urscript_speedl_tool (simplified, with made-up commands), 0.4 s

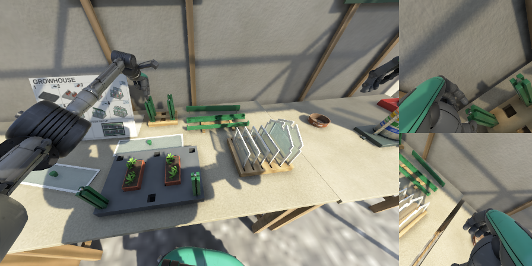R 489 181 324, 0 100 0, -23 0 97, 64, tips 15 7 124, 21 86 126, 4 86 125, -13 86 122, -27 89 109. L -275 337 636, -1 100 0, 13 0 -99, 19, tips 15 -23 124, 15 -71 126, 6 -44 74, -10 -40 66, -21 -39 59. Base. Head 7 37. Camera 492, -1 70 72, 100 2 0

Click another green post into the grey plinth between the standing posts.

right: speedl(in_tool([0.000, 0.000, 0.000, 0.00, 0.00, 0.00]), a=5)
right: rq_move(84)
right: set_thumb([0.000, 0.000, 0.000])
right: set_index([0.000, 0.000, 0.000])
right: set_middle([0.000, 0.000, 0.000])
right: set_ring([0.000, 0.000, 0.000])
right: set_little([0.000, 0.000, 0.000])
left: speedl(in_tool([0.000, -0.001, 0.041, 0.00, 0.00, 0.00]), a=5)
left: rq_move(204)
left: set_thumb([0.000, 0.000, 0.000])
left: set_index([0.000, 0.000, 0.000])
left: set_middle([0.000, 0.000, 0.000])
left: set_ring([0.000, 0.000, 0.000])
left: set_little([0.000, 0.000, 0.000])
set_base([0.000, 0.000, 0.000])
set_head([0.00, 0.00])
